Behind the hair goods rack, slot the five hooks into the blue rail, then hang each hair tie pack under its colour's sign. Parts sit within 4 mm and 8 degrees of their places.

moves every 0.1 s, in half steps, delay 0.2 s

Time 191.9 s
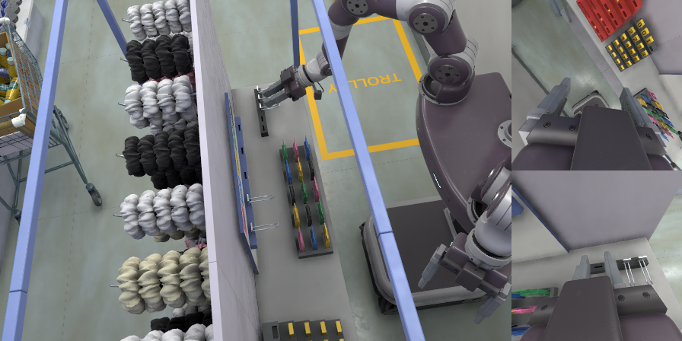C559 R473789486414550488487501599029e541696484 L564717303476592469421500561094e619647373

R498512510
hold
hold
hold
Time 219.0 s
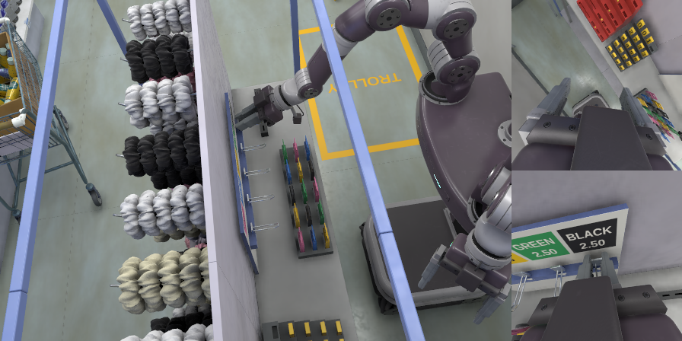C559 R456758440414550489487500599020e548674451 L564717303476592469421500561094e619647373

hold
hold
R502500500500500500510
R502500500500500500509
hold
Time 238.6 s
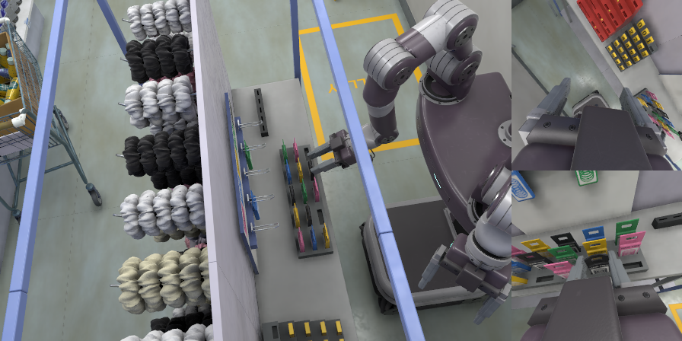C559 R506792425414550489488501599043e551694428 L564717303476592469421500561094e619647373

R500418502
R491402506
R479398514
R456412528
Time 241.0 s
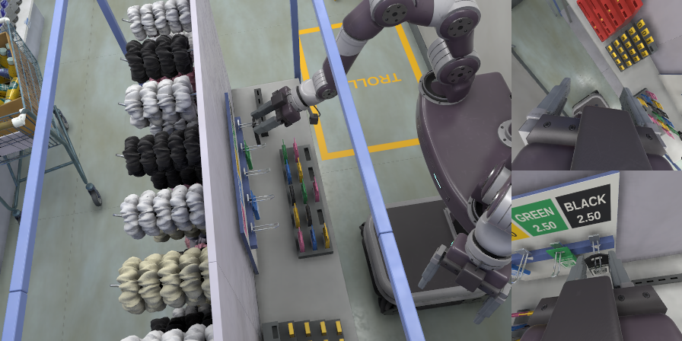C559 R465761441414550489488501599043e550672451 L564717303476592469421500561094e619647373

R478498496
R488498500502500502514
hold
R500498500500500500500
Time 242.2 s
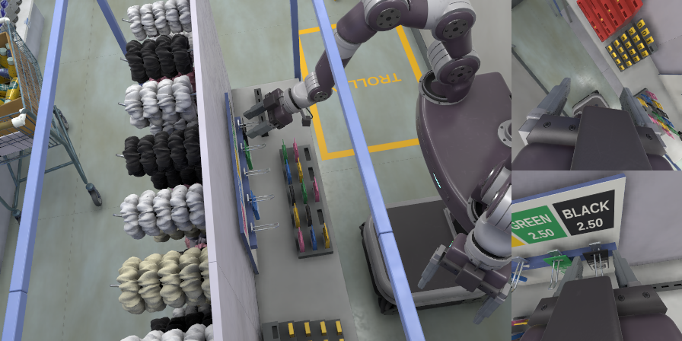C559 R466762441414550489488500599057e550673451 L564717303477592469421500561094e619647373

R590524466
R581530448
R573532434
R570530430
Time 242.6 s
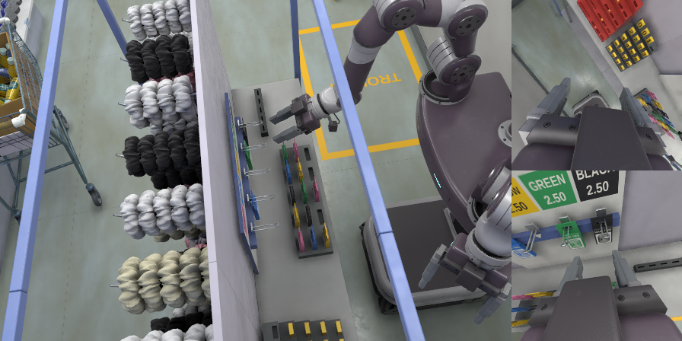C559 R485767434414549489488500599057e555672445 L564717303476592469421500561094e619647373

R572530430
R570534430
R565536433
R557538443
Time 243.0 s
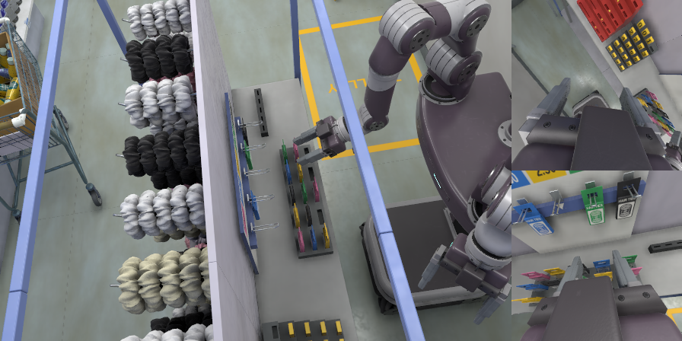C559 R501774418414549490488500599057e559677430 L564717303477592469421500561094e619647373

R545536453
R530528469
R517518483
R509508494
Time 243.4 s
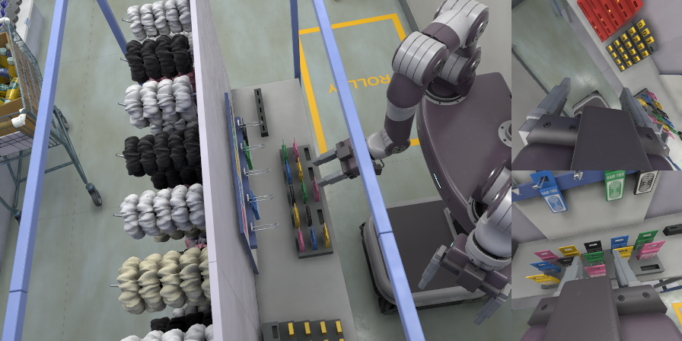C559 R510782408414549490488500599057e564684417 L564717303476592469421500561094e619647373

hold
hold
R500500502
R500502502
R496512501
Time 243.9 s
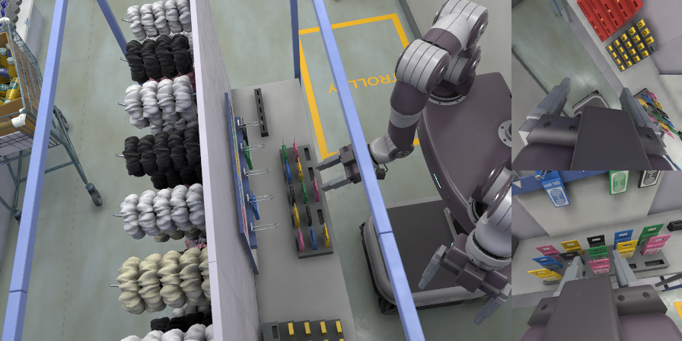C559 R512783407414550489488500599057e564686415 L564717303476592469421500561094e619647373

R490524500
R488534500
R486538499
R490530500
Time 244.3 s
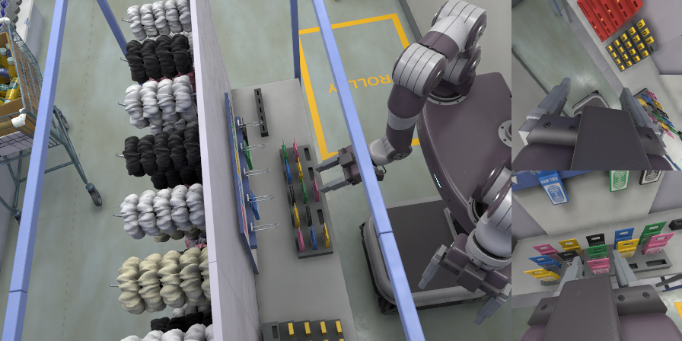C559 R510787406414550489488500599057e562691414 L564717303476592469421500561094e619647373

R496518501500500500486
hold
R502502502
R504500503
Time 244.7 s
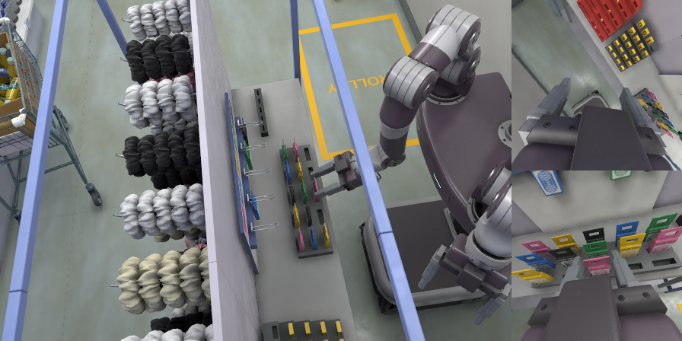C559 R508793406414549489488500599043e559695413 L564717303476592469421500561094e619647373

R504498503
hold
R504496501
R504486501
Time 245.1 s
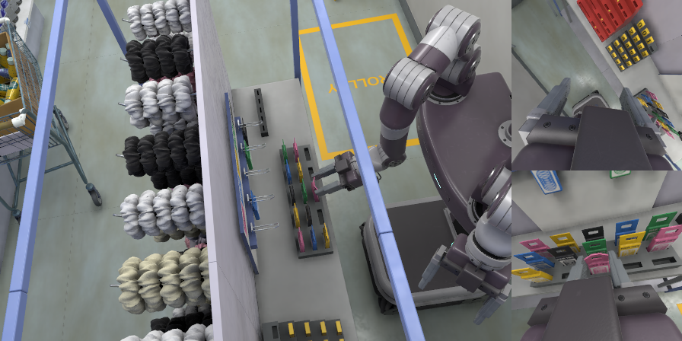C559 R508793407414549489488500599043e559695413 L564717303476592469421500561094e619647373

R502472502
R500452502
R500432500
R499414496
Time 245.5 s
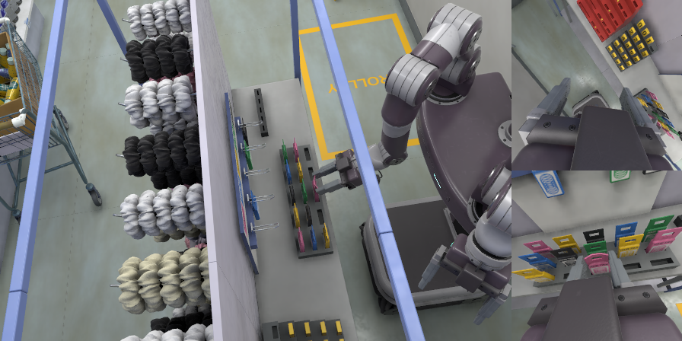C559 R509788407414550489488500599043e562689415 L564717303476592469421500561094e619647373

R494408487
R486412467
R477424447
R468446429
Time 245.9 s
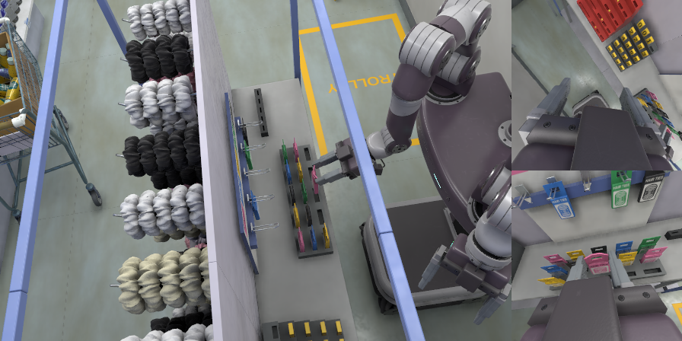C559 R508770404414550489487500599043e569672422 L564717303476592469421500561094e619647373

R463466416
R459484411
R461494412
R465498416
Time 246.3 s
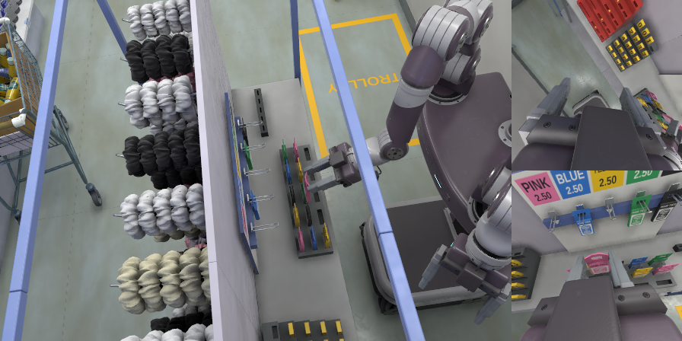C559 R501760388414550490488500599043e570670417 L564717303476592469421500561094e619647373

R467498425
R470498440
R474498454
R481498472
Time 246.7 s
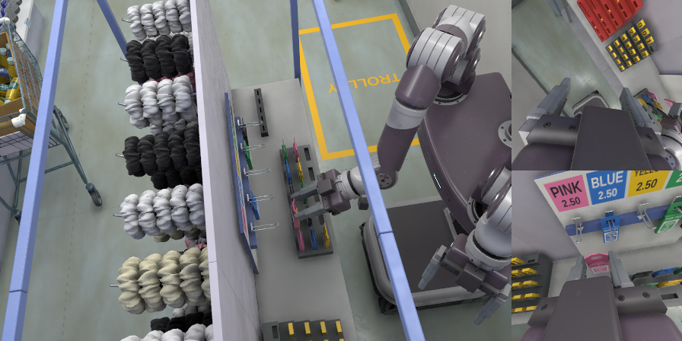C559 R492759370414550490488499599043e566676409 L564717303476592469421500561094e619647373

R486500485
R493500495
hold
hold
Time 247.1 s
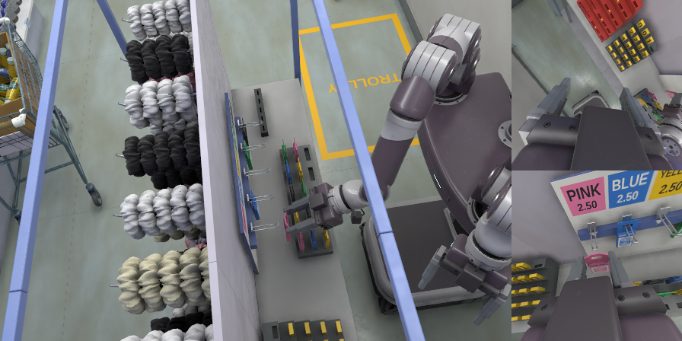C559 R488760364414550490488500599043e565679407 L564717303476592469421500561094e619647373

hold
hold
hold
R501498504
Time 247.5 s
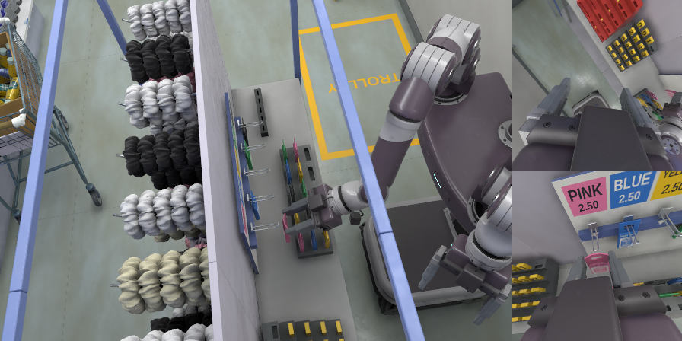C559 R488760364414550490488500599043e565679407 L564717303476592469421500561094e619647373

R501498506
hold
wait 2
R494498499
R484500497
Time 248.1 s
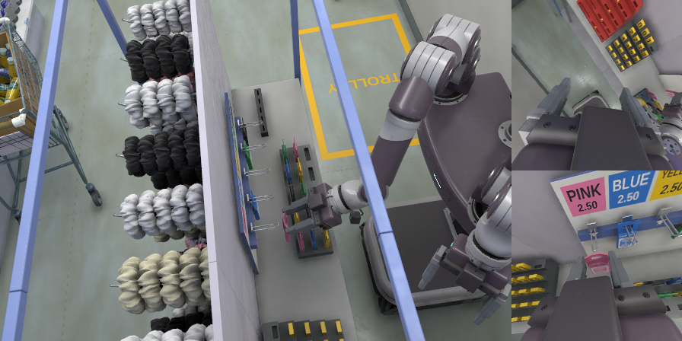C559 R488759364414550490488500599043e565678407 L564717303476592469421500561094e619647373

R478500498
R476500500
R476502500
R472504497
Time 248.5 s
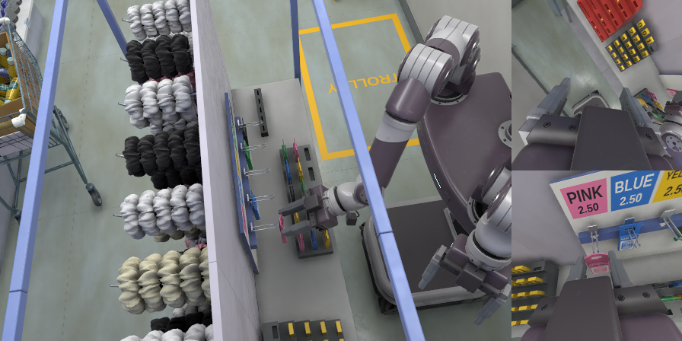C559 R484760363414550490488500599043e562680407 L564717303476592469421500561094e619647373

R462504497
R456500496
R460498497498498500500
R466498498
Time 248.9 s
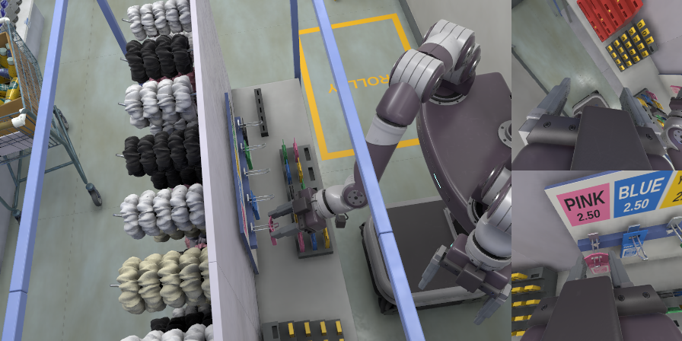C559 R477761362414550490488500599043e558684406 L564717303476592469421500561094e619647373

R478498498
R488496500500500502514
hold
R500498502
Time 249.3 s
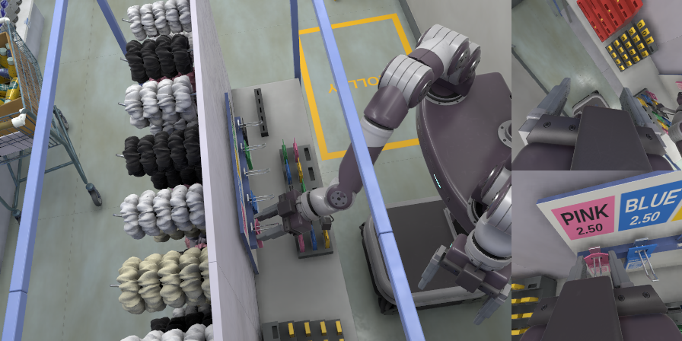C559 R470761361414550489487500599043e555686406 L564717303476592469421500561094e619647373

hold
hold
hold
hold
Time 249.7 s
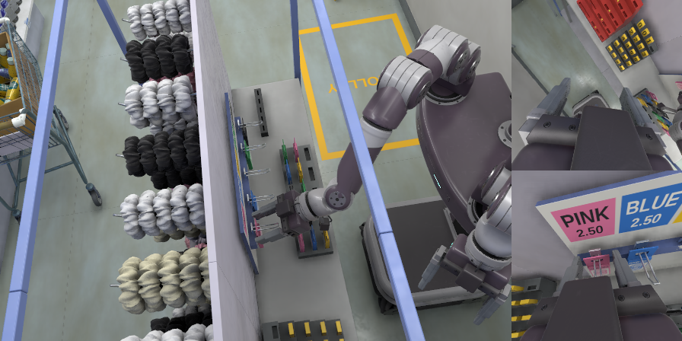C559 R469761361414549489487500599057e554686406 L564717303476592469421500561094e619647373

hold
R502496500
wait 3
R513500505
R529502507
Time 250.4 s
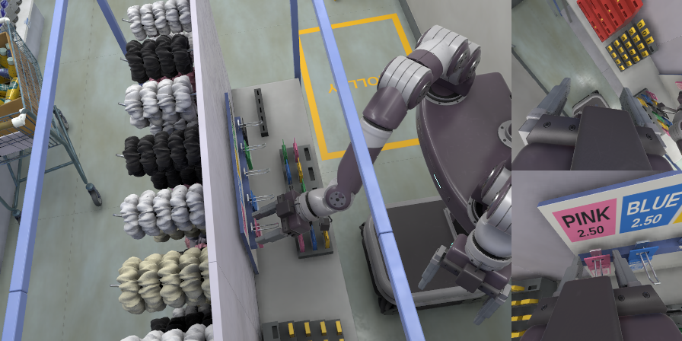C559 R470761361414549489487500599057e555686406 L564717303476592469421500561094e619647373

R551504509
R573512513
R587518516
R590526519
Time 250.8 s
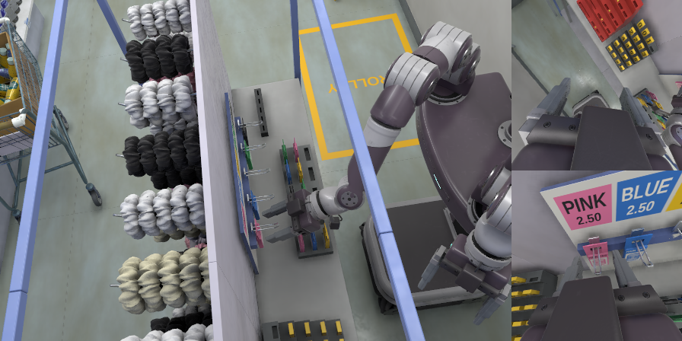C559 R480763363414549489487500599057e560683406 L564717303477592469421500561094e619647373

R588534520
R585540522
R583544524
R579546523
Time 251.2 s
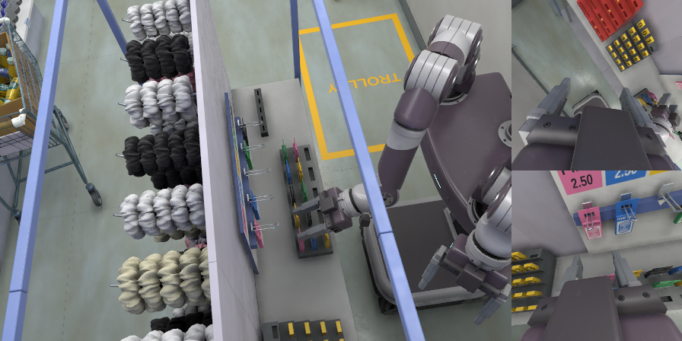C559 R500770366414549489487500599057e568682404 L564717303476592469421500561094e619647373

R566546518
R550544515
R532534512
R517522507
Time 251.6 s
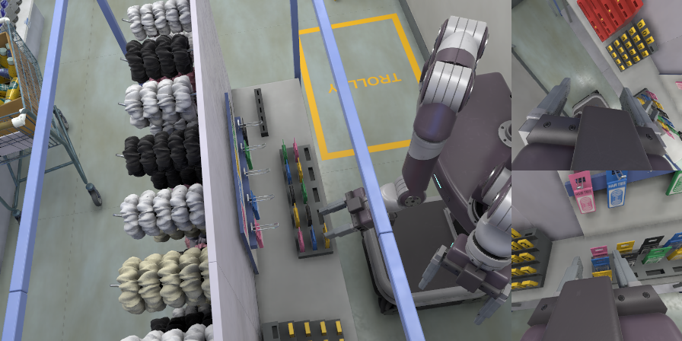C559 R514780370414549489487500599057e575687399 L564717303476592469421500561094e619647373

R508510503
hold
hold
hold
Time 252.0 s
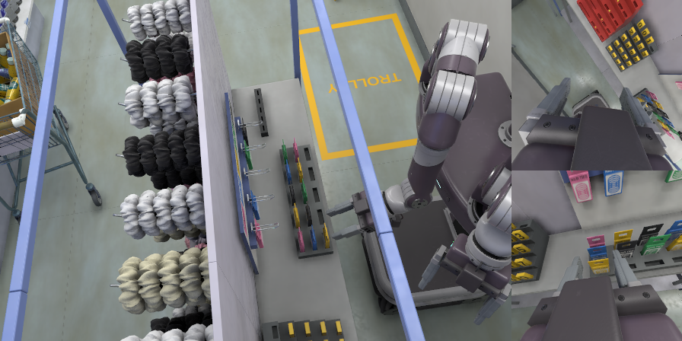C559 R516783371414549489487500599057e576689398 L564717303476592469421500561094e619647373

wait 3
R498500500
hold
R500498502
hold
R500500502
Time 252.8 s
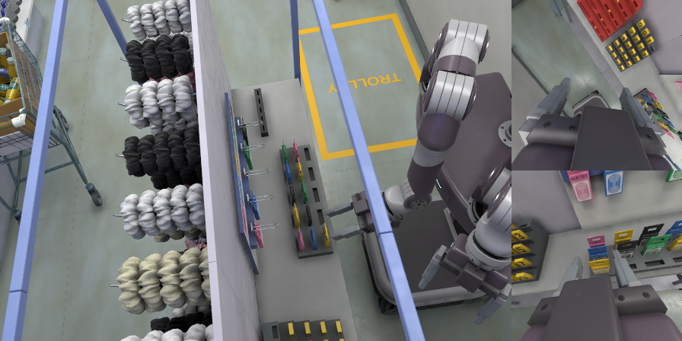C559 R516783370414549489487500599057e575689398 L564717303476592469421500561094e619647373

R496512501
R492524501
R488534500
R486538501
R489528502
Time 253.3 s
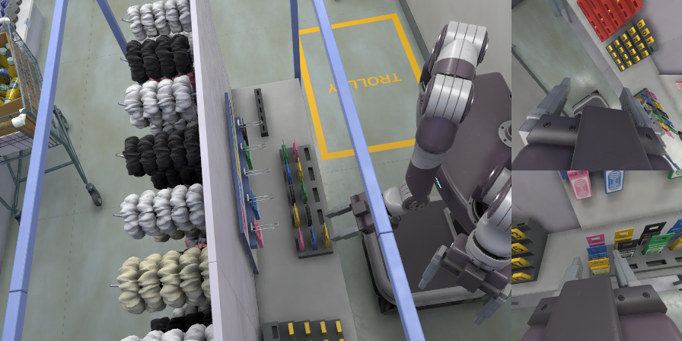C559 R515787370414549489487500599057e574694396 L564717303476592469421500561094e619647373

R495518503500500500486
hold
R502500500
hold
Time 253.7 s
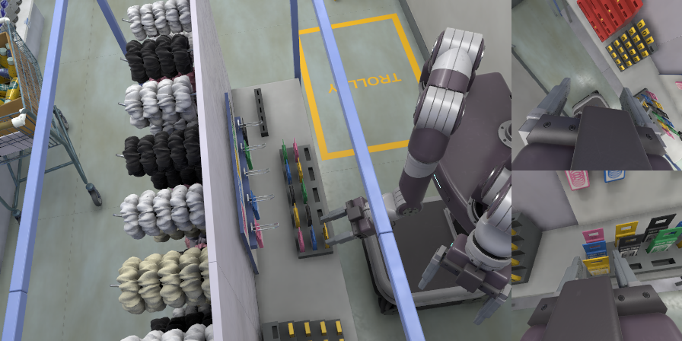C559 R513793370414549489488500599043e572698395 L564717303476592469421500561094e619647373

R504498501
hold
R504496503
R502484502
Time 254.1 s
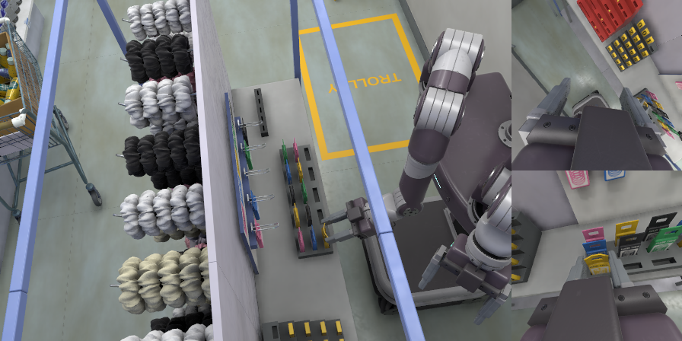C559 R513793370414549489487500599043e572698395 L564717303476592469421500561094e619647373

R502466502
R500442502
R499420504
R492404511
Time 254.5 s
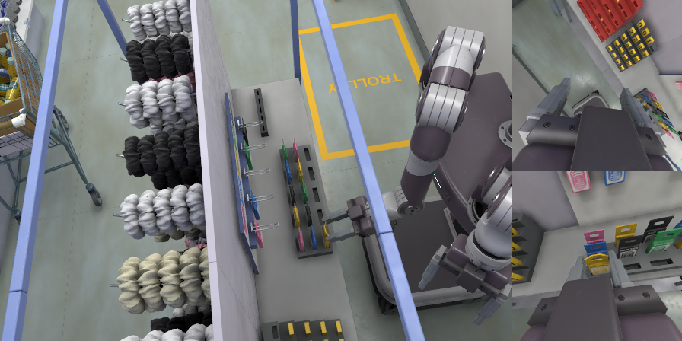C559 R514787370414549489487500599043e573692397 L564717303476592469421500561094e619647373

R482400523
R464412542
R448432562
R438458574
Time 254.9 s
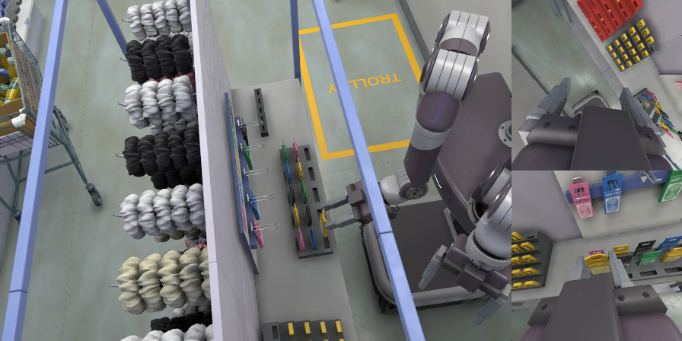C559 R511767374414549489487500599043e574675409 L564717303476592470421500561094e619647373

R430480581
R430494581
R435498575
R446498561
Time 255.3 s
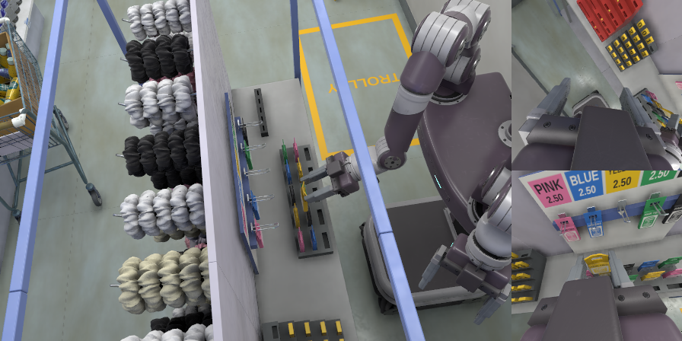C559 R496760390414550489487500599043e567670422 L564717303476592470421500561094e619647373

R457498547
R468498531
R480498519
R490498508
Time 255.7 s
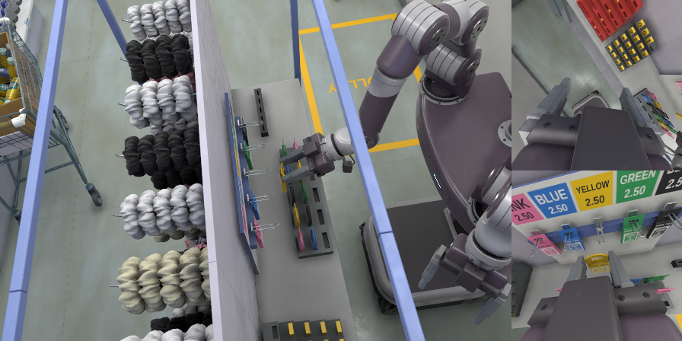C559 R485759402414549489487500599043e561670428 L564717303476592469421500561094e619647373

hold
hold
hold
hold
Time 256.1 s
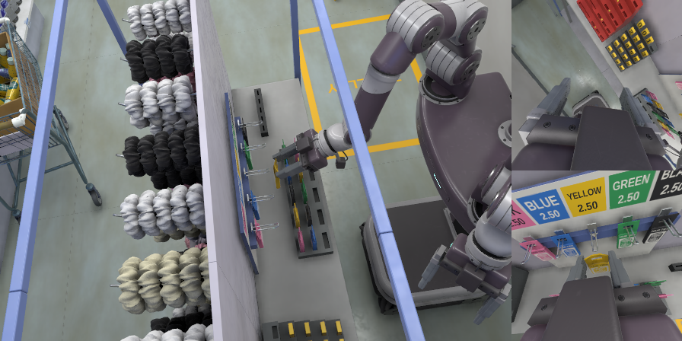C559 R483759404414549489488500599043e561670429 L564717303476592469421500561094e619647373

R494498499
R484498497
R478500498
R478502498
R476502498
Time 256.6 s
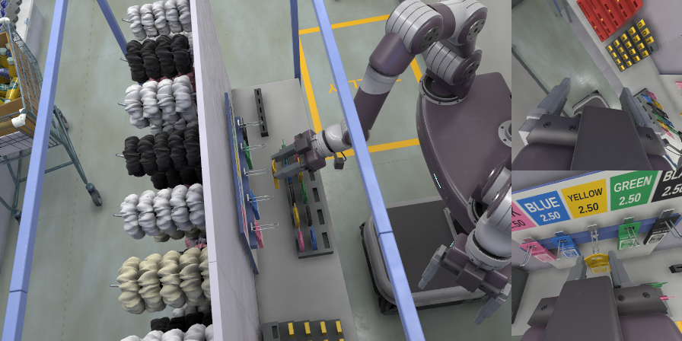C559 R481759403414549489488500599043e559671429 L564717303476592469421500561094e619647373

R472504497
R462504495
R456500496
R460498497
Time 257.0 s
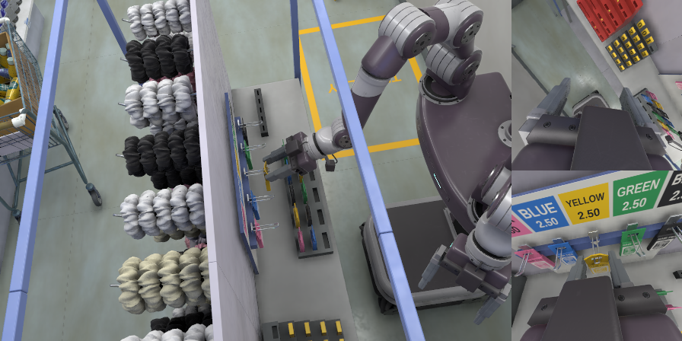C559 R474761402414549489488500599043e555674428 L564717303476592469421500561094e619647373

R468498496
R478500498
R488498500500500500514
hold
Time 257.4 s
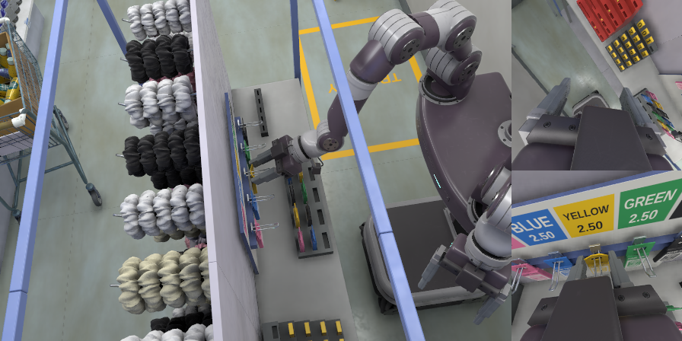C559 R466761401414549489488500599043e551677428 L564717303476592469421500561094e619647373

hold
hold
hold
hold
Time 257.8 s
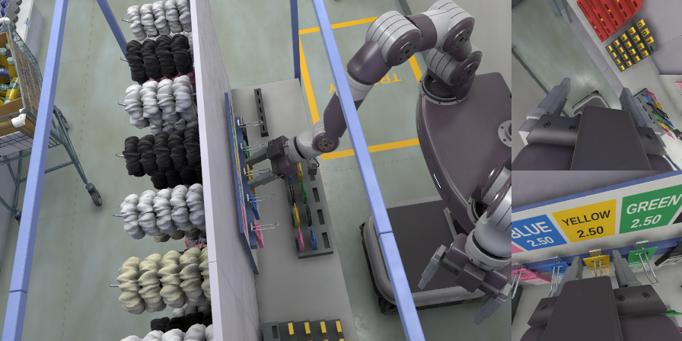C559 R464761401414549489488500599057e551677428 L564717303476592469421500561094e619647373

hold
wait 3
R516500503
R531502506
R555506508
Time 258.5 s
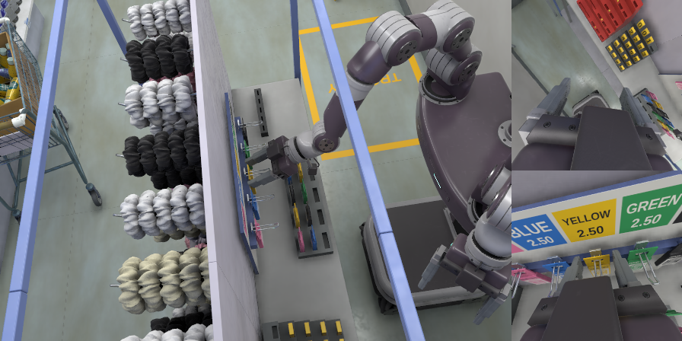C559 R466761401414550489488500599057e551676428 L564717303476592469421500561094e619647373

R577516512
R587528514
R589540514
R581554511
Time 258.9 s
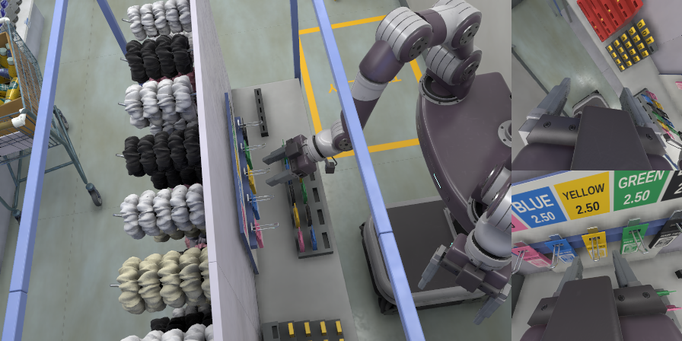C559 R481765403414549489487500599057e557675427 L564717303476592469421500561094e619647373

R575564512
R563560510
R551548507
R537532507
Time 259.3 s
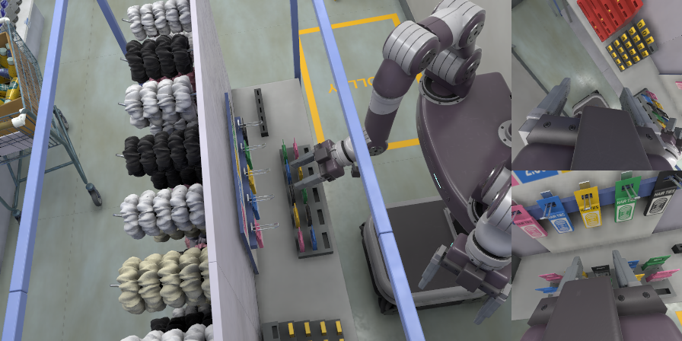C559 R497777405414549489488500599057e559681421 L564717303476592469421500561094e619647373

R523520506
hold
R502502500
hold
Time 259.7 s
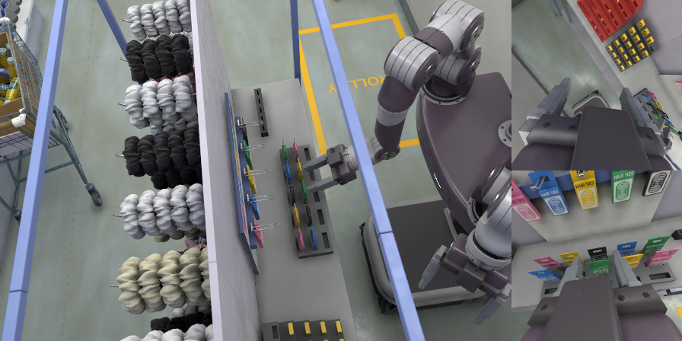C559 R503783406414549489488500599057e560686418 L564717303476592469421500561094e619647373

hold
R496512501
R492526501
R488536500
R486538499
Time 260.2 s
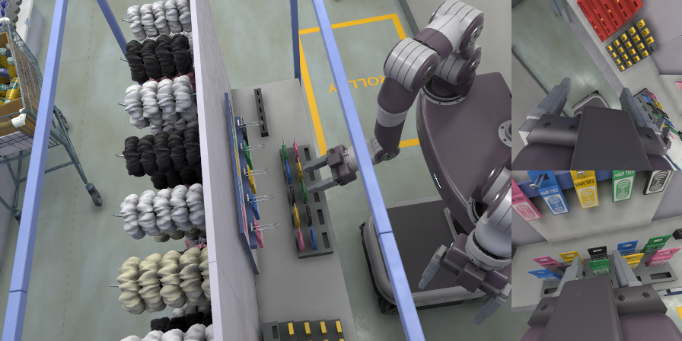C559 R502785406414549489487500599057e558689417 L564717303476592469421500561094e619647373

R490530500
R496518501498500500486
hold
hold
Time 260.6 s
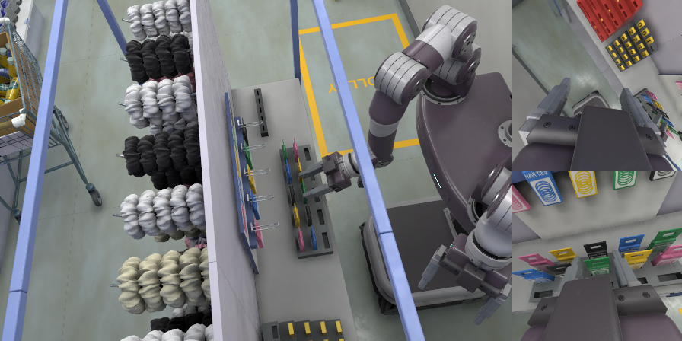C559 R499792405414549489488500599057e554695415 L564717303476592469421500561094e619647373

R504500501
R504500501
R504500503
R504496503
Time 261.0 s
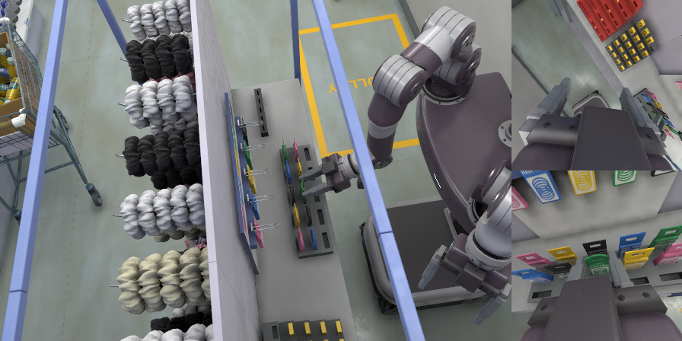C559 R500793405414549489488501599043e555696415 L564717303476592469421500561094e619647373

R504484503
R502468500
R500444500
R500424502
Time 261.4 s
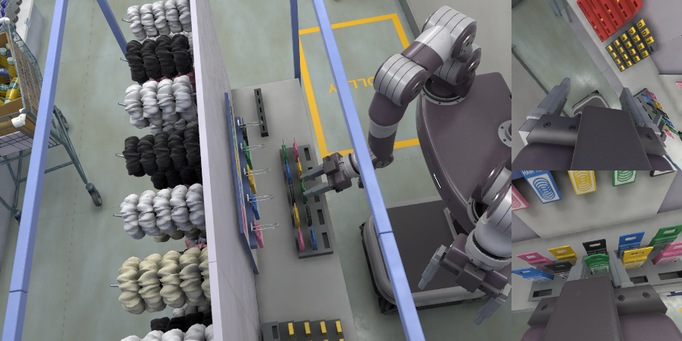C559 R500791405414550489488501599043e556692416 L564717303476592469421500561094e619647373

R499406504
R494400509
R478410522
R461426537
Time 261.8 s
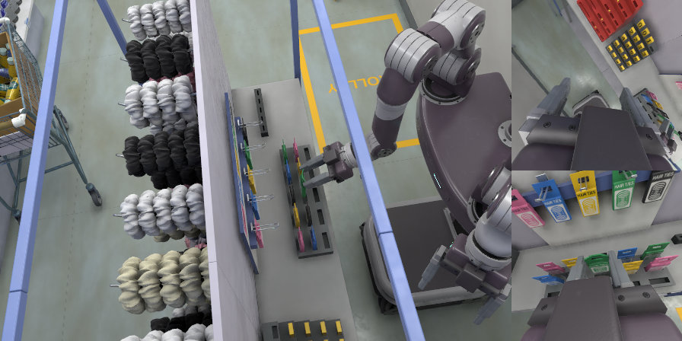C559 R500773406414550489487501599043e563675424 L564717303476592469421500561094e619647373

R445454553
R438478560
R443492553
R454496542
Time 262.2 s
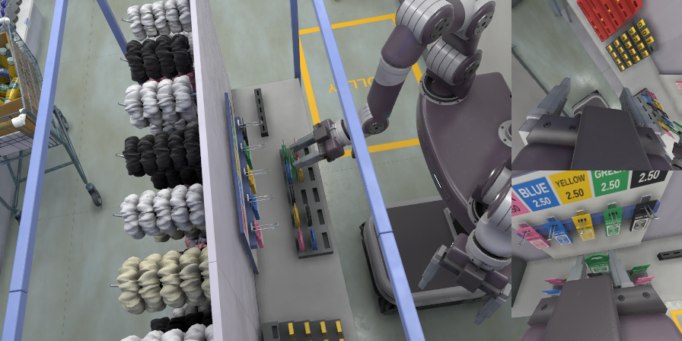C559 R491760415414550489487501599043e563667436 L564717303476592469421500561094e619647373

R468498529
R481498517
hold
hold
